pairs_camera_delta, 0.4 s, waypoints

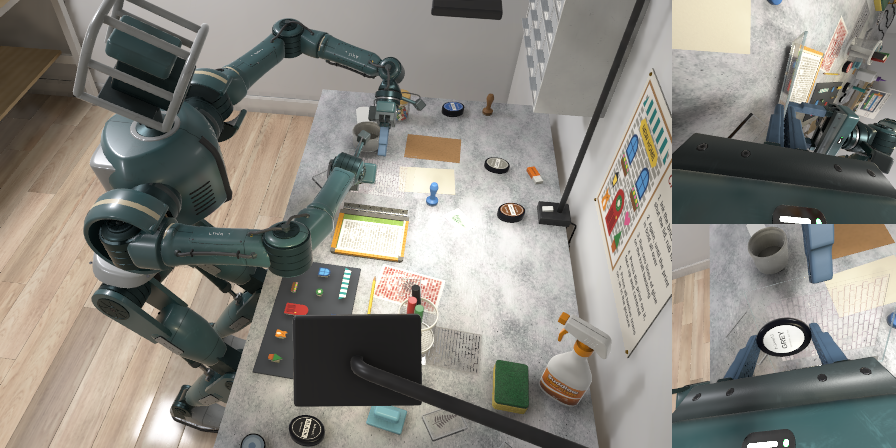R 55 -128 1484, 14 -3 99, 98 12 -14, 69. L 120 -188 1493, -11 99 4, -14 2 -99, 3. Base. Camera 1086, -2 -68 -73

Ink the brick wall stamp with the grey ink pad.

R: position x=+33 y=-1 z=-3 rotation rx=+0.1 ry=-0.1 rz=+0.0 grip=-7 | L: position x=+0 y=+1 z=-2 rotation rx=-0.4 ry=-0.3 rz=-0.1 grip=-3 | base forward=+0 left=+0 turn_left=+0.0
